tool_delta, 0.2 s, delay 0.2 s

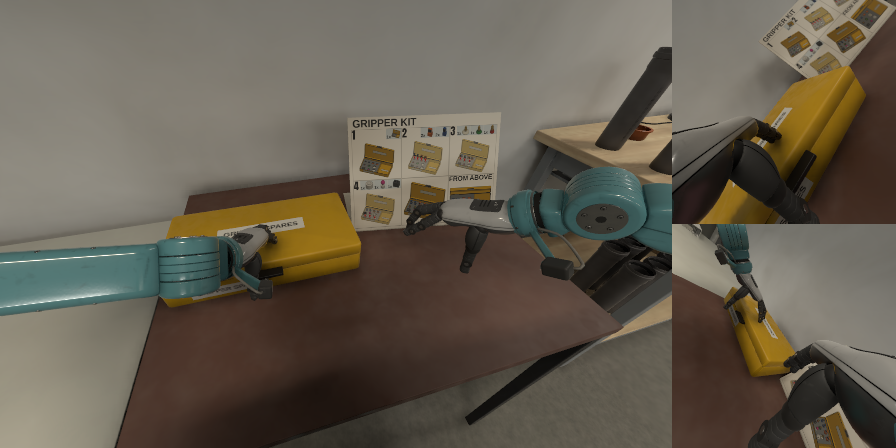R 184 342 327, -21 96 16, -77 -26 59, 96, tips 15 -12 123, 21 105 125, 4 106 125. L -150 415 340, 1 98 19, -11 19 -98, 96, tips 15 13 123, 21 -113 121, 4 -120 122. Base. Head -14 41. Camera 496, 0 66 75, 100 0 0

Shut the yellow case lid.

R499501501500500500500t500500500i500501500m500500500 L502518502478501504500t500500501i500515505m501519504 B500500500 E499500
